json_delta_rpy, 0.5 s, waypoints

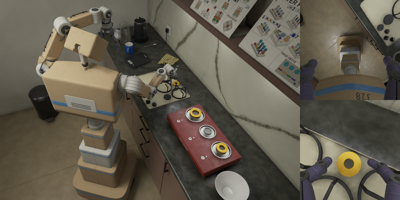R 581 -498 58, 50 -28 -82, -49 -87 0, 70, tips 0 -44 146, 0 43 146. L 347 -14 455, 0 0 -100, 0 -100 0, 126, tips 0 75 146, 0 -74 147. Base. Camera -925 -585 1333, 68 14 -72, 23 -97 3

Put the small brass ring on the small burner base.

{"right": {"position": {"x": -0.9, "y": 1.3, "z": -33.2}, "rotation": {"roll": 0.1, "pitch": 0.1, "yaw": 1.2}, "thumb": {"thumb_x": 0.0, "thumb_y": -0.4, "thumb_z": 0.0}, "index": {"index_x": 0.0, "index_y": 0.8, "index_z": 0.0}}, "left": {"position": {"x": -0.1, "y": -0.1, "z": 0.0}, "rotation": {"roll": -0.1, "pitch": -0.1, "yaw": 0.0}}, "base": {"forward": 0.0, "left": -0.1, "turn_left": 0.0}}
